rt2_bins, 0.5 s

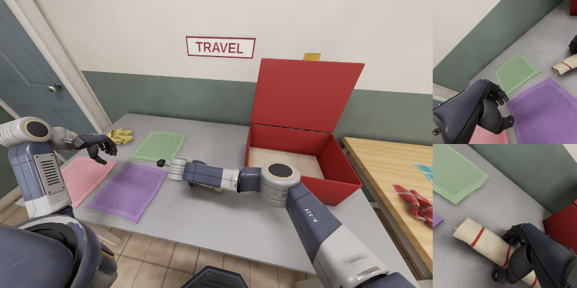R 489 198 816, 0 0 -100, 99 -12 0, 71, tips 15 4 124, 21 90 125, 4 90 125, -13 91 121, -28 92 108. L 404 513 982, 0 0 -100, -100 -1 0, 32, tips 15 -23 124, 20 -70 126, 4 -70 126, -12 -71 121, -27 -72 110. Base. Head 12 43. Camera 115 20 1407, 72 15 -68, 20 -98 0

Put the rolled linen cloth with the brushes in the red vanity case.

0 128 128 128 128 128 128 117 128 137 128 128 119 128 128 121 128 128 121 128 127 119 129 128 128 128 128 128 128 170 128 128 128 128 128 128 128 128 128 128 128 128 128 128 128 128 128 128 128 128
